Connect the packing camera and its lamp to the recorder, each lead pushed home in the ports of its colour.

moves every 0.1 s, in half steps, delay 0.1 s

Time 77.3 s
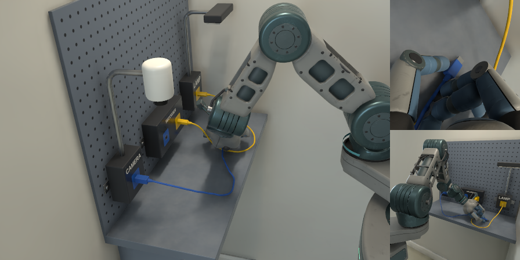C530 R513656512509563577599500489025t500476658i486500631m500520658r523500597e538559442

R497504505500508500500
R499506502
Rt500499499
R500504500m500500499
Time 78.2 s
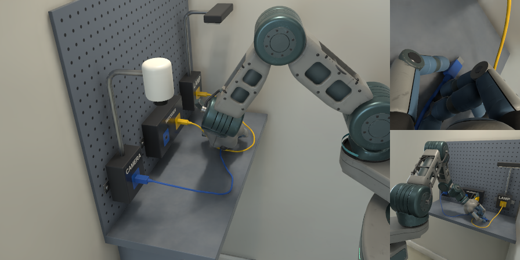C530 R513657512511563577599500485025t500476657i486500631m500520657r523500597e536560442

Rt500507501m500495500
Rt500507501m500495500
Rt500507501m500495500
Rt500507500m500495500
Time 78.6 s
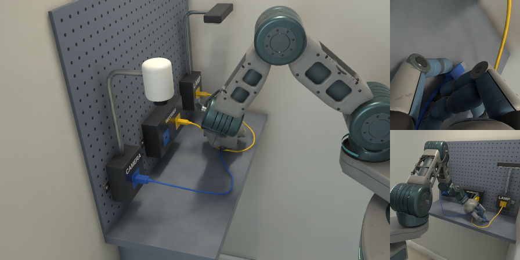C530 R513656512511563577599501485016t500482659i486500631m500517657r523500597e536560442

Rt500509498m500495500
Rt500508498m500495500
Rm500494499
Rm500493498
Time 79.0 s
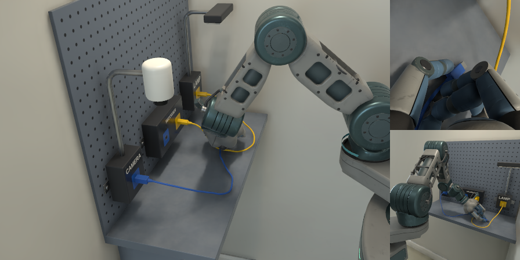C530 R513656512511563577599501485013t500484660i486500631m500516659r523500597e536560442

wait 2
R503504502
R503498502
R503488502
R502478501
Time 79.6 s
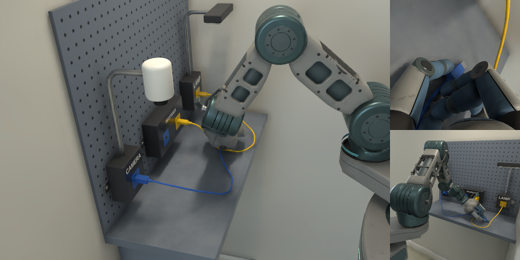C530 R513655512511563577599501485013t500484661i486500631m500516660r523500597e537559442

R500476500t500507498
R498480499t500508498
R500488500
hold
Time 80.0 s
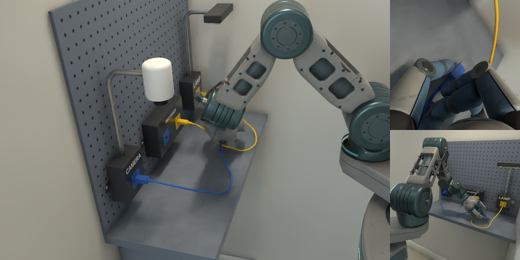C530 R513651512511563577599501485013t500485661i486500631m500517660r523500597e539557442

hold
hold
R499494497500496500500
R500488493500490500500
R499480487502480501500
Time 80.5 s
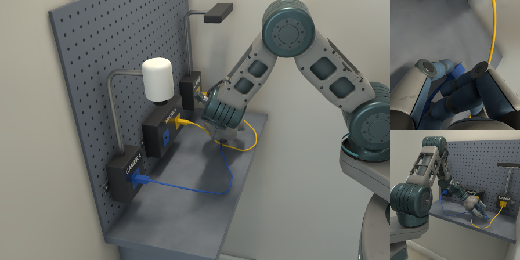C530 R513650512509563577599500488013t500485662i486500631m500517660r523500597e541555441

R497472483502472501500
R500468483502466501500
R500466483502464501500
R498464482503464502500
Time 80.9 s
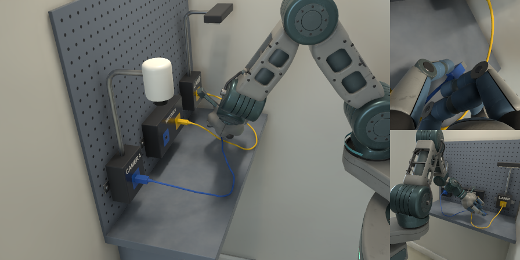C530 R512644508490562578599501512013t500485662i486500631m500517660r523500597e552548439

R498464482503462502500
R498464482502462501500
R500464483502464501500e589478508
R496468481502464501500e590486511
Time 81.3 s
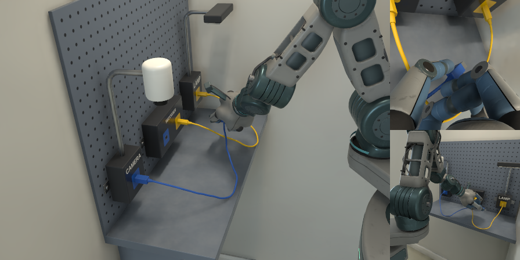C530 R511636504469560574592502538013t500485662i486500631m500517660r523500597e569542440

R495472479502462501500e584488512
R490478476501462503500e573490511
R485484473501462503500e564494510
R483490471502462501500e555496509
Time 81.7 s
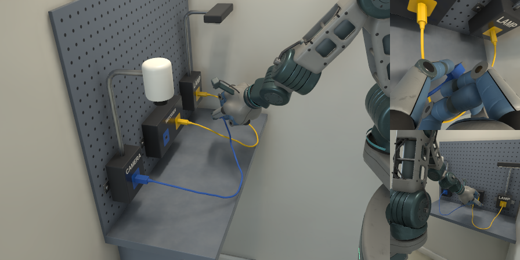C530 R508631498449559563579502562013t500485662i486500631m500517660r523500597e584540442

R482492470502462501500e548500508
R480494469501464503500e542502509
R478496468501464503500
R478502465502462501500
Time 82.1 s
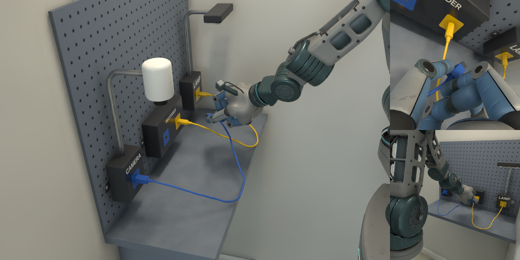C530 R504630492434557548560502580013t500485662i486500631m500517660r523500597e593540443

R472506464502460501500
R472508464501462503500
R473508462501462503500
R471510461502462501500
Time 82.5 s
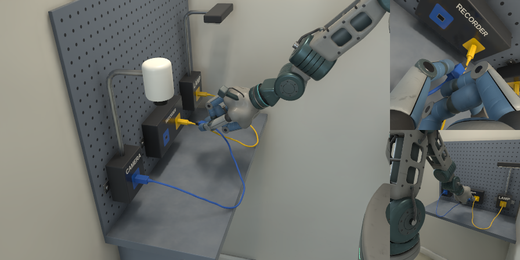C530 R498631483422555529535501594013t500485662i486500631m500517660r523500597e594541447

R470510462502462501500
R469510467502464501500
R469508471499468502500
R468506480499476502500
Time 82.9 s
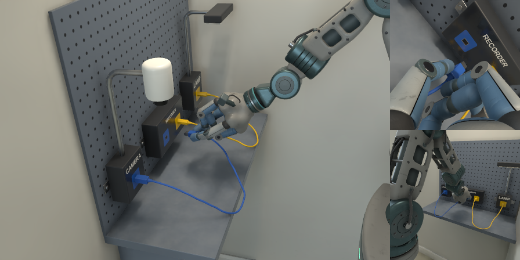C530 R491632475417554509511499599013t500485662i486500631m500517660r523500597e590544452

R470506491500484500500
R475504497
R483502503
R491500503
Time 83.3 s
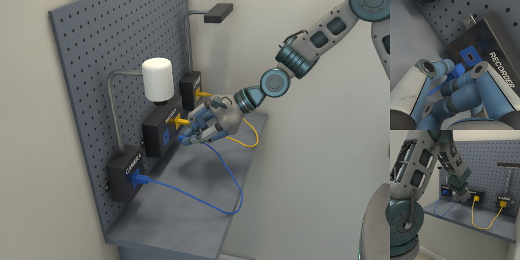C530 R486633474416554503504499600013t500485662i486500631m500517660r523500597e586546455

hold
R500500500
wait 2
R497500501
R492500502502500501500
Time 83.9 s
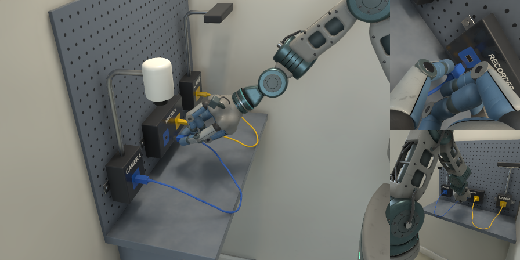C530 R485633474416554503504499600013t500485662i486500631m500517660r523500597e585546455

R488500504
R485500504502502501500
R485500504
R486500503
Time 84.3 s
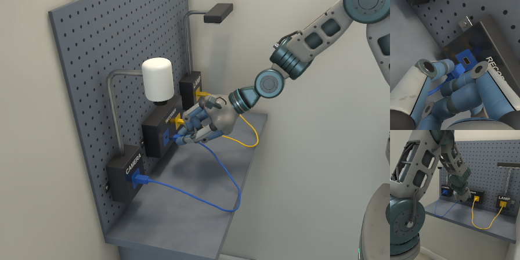C530 R482633475416554505505498600013t500485662i486500631m500517660r523500597e583547455

R492500502
R496498502
R494498501
R492500502
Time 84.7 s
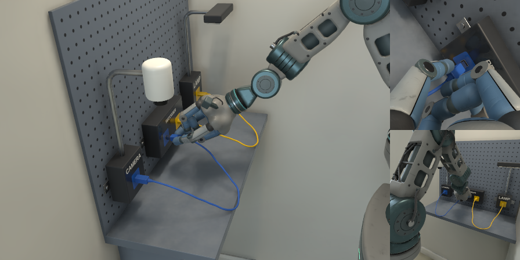C530 R481633476416554505505498600013t500485662i486500631m500517660r523500597e582547455

R492500502
R493500503
R494500501
hold
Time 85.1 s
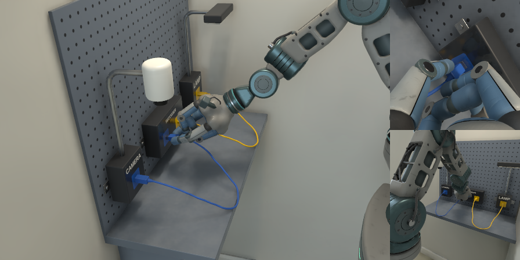C530 R480633476416554505505499600013t500485662i486500631m500517660r523500597e581547455

hold
Rt500493499m500508500
Rt500489499
Rt500489498
Rt500489498m500506499
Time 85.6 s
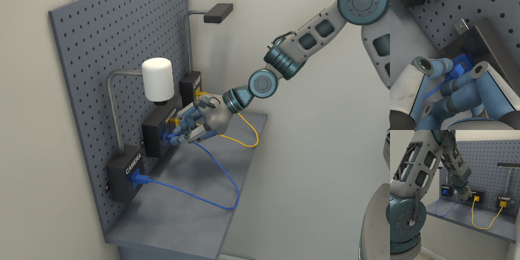C530 R479633476416554505505498600026t500478661i486500631m500523660r523500597e581547455

Rt500496498m500503498
Rt500501499
Rt500504499
Rm500500499
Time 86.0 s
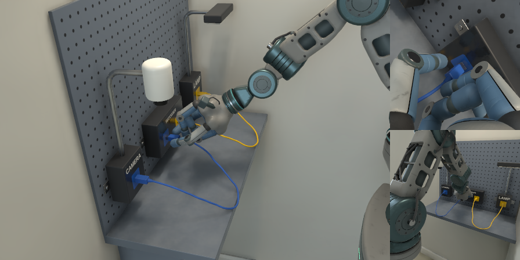C530 R479633476416554505505498600034t500473658i486500631m500526658r523500597e581547455

hold
hold
R503502499499504497500
R505502496497510493500t500501500
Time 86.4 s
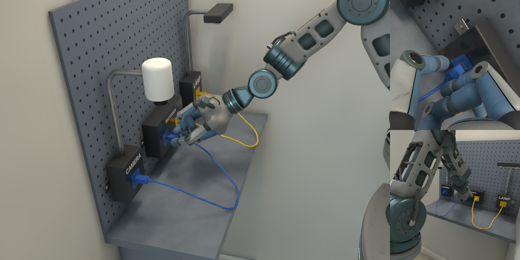C530 R479633476416554506506499600032t500475658i486500631m500526658r523500597e581547455

R507502493497518486500
R510502492495524482500
R510502492495526479500
R511502495495526479500
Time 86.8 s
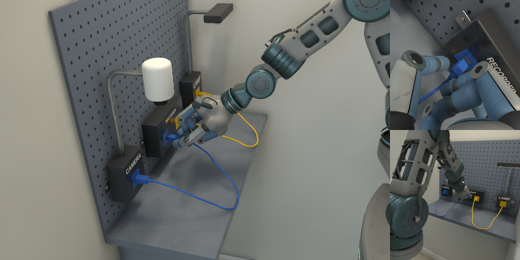C530 R482634475425564515521501598031t500476658i486500631m500526658r523500597e581544449

R509502494497522483500
R506502495498516489500
R503500499499508494500
hold
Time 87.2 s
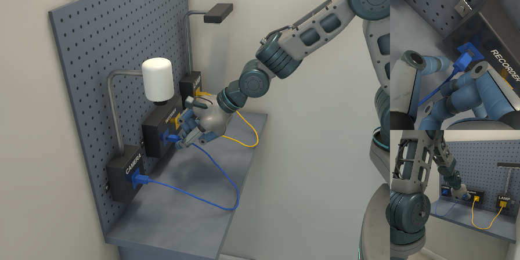C530 R483635474433570522532500595031t500476658i486500631m500526658r523500597e580542445

hold
hold
Rt500511500m500492501
Rt500512500
hold
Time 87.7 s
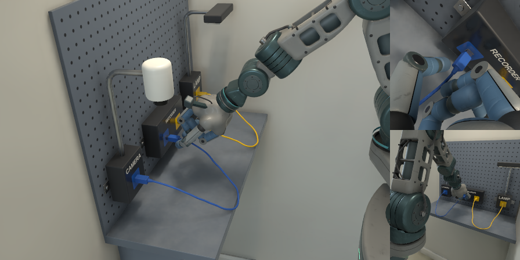C530 R483635474433570523532500595018t500484658i486500631m500521658r523500597e580542445

Rm500492500
R500500500t500505498m500491499
Rt500506498m500492499
Rt500507497
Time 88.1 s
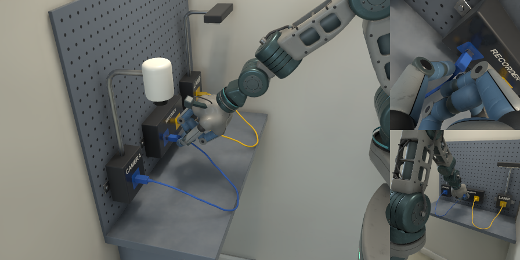C530 R483635474433570522532500595006t500488658i486500631m500513658r523500597e580542445

R500500500m500494498
Rm500492497
Rm500489495
Rt500504497m500487494
Rt500503497m500487494
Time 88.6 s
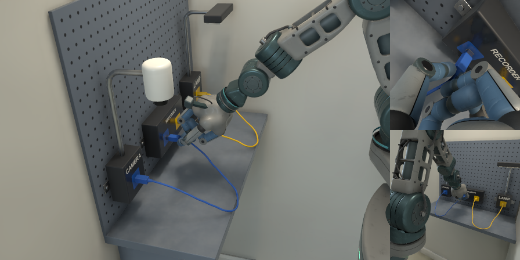C530 R483635474433570523532500595002t500489658i486500631m500510658r523500597e580542445

Rt500503497m500487493
hold
R497498501
R496496502
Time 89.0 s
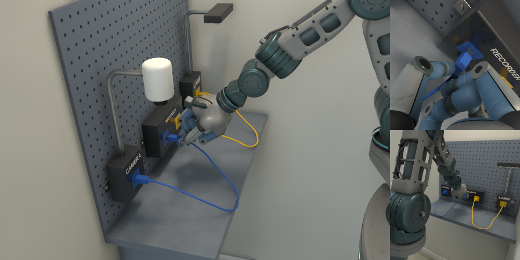C530 R483635474433570523532500595002t500487657i486500631m500508657r523500597e580542445

R491496503500500500500
R485498504
R482500505
R479498505t500502500m500503501
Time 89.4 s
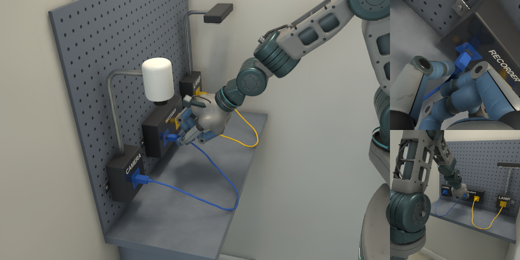C530 R482635475433571523532500595001t500487657i486500631m500507657r523500597e579543446

R477496506t500504501m500506502
R474496506t500505501m500508502
R473496508t500506500m500507502
R472496510t500503500m500504502
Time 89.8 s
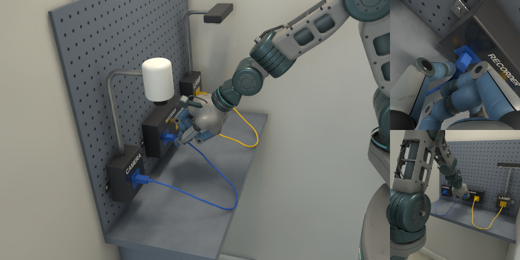C530 R481635475434572522532500595003t500490658i486500631m500512658r523500597e577543446

R470496511t500500499m500501502
R473496511
R482496509
R489494505
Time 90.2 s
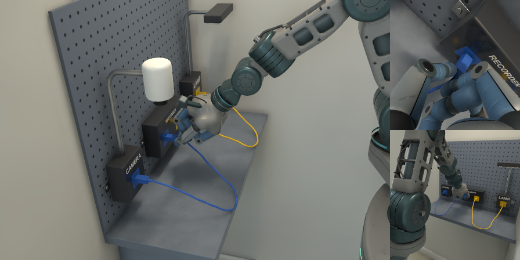C530 R481635475434572522532500595002t500490657i486500631m500511658r523500597e577543446

R493496503
R497496501t500498500m500497499
R500496500m500496498
R500496500t500497499m500494497
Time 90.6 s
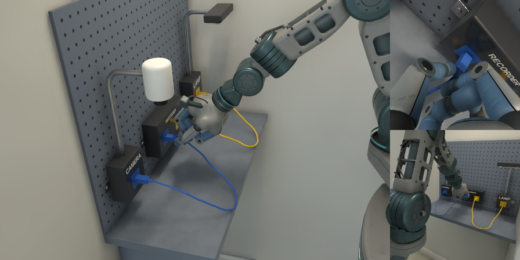C530 R481635475433571523532500595004t500488658i486500631m500511658r523500597e578543446

Rt500499499m500493497
Rt500501499
Rt500503500m500493496
Rt500505500
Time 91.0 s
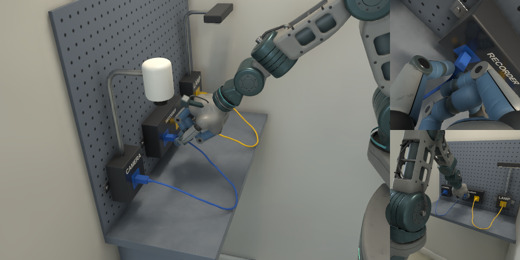C530 R481635475433571523532500595004t500487658i486500631m500509658r523500597e579543446

Rt500493500m500508500
Rt500489498
Rm500508500
Rt500490499m500508500
Rt500496501m500508500
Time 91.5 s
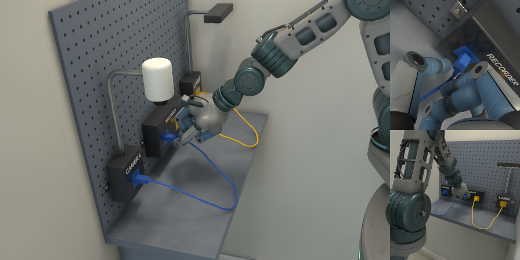C530 R481634475433570523532500595021t500477656i486500631m500517657r523500597e579542446

Rt500499501m500507500
Rt500502501m500504500
hold
hold
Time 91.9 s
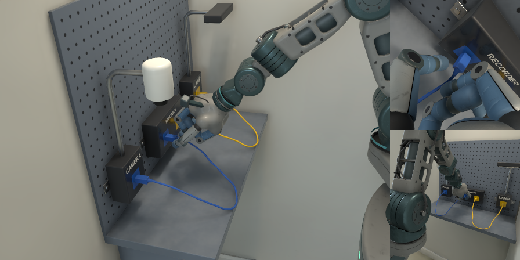C530 R481634475433570523532500595030t500476657i486500631m500524657r523500597e579543446

hold
R504496498
R511490495
R525480493
R536470491
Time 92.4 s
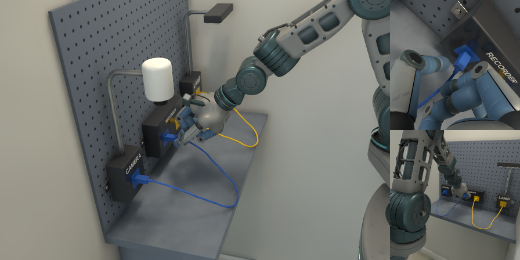C530 R484632474433571523532500595030t500476657i486500631m500524657r523500597e582541445

R549458485
R562454480
R572448477
R573446475
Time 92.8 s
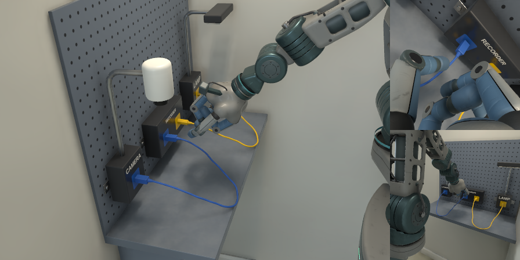C530 R496623470433570523532500595030t500476657i486500631m500524657r523500597e599538441

R569450477
R562456480
R546466486
R528478490
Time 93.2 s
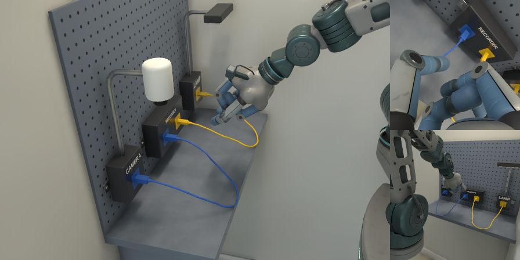C530 R509613466432570523532500595030t500476657i486500631m500524657r523500597e617538438

R512490496
hold
hold
R500500500
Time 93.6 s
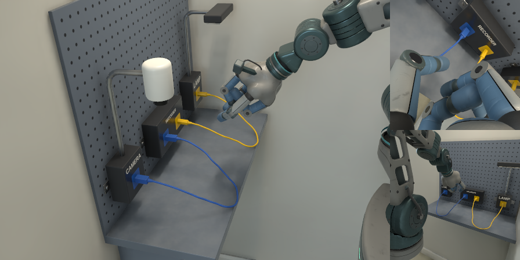C530 R511612465433570523532500595030t500476657i486500631m500524657r523500597e620538438

hold
hold
hold
hold
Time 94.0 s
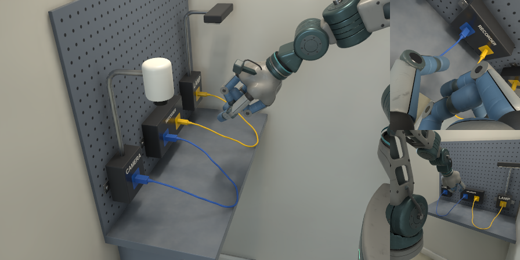C530 R511612465433571523532500595030t500476657i486500631m500524657r523500597e620538438

hold
hold
hold
hold
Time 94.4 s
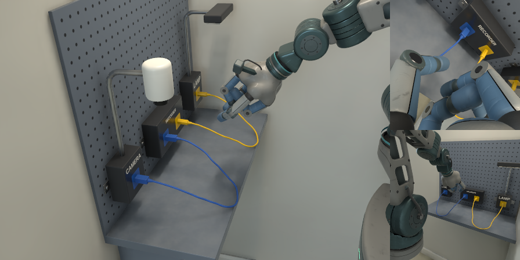C530 R511612465433571523532500595030t500476657i486500631m500524657r523500597e620538438

done
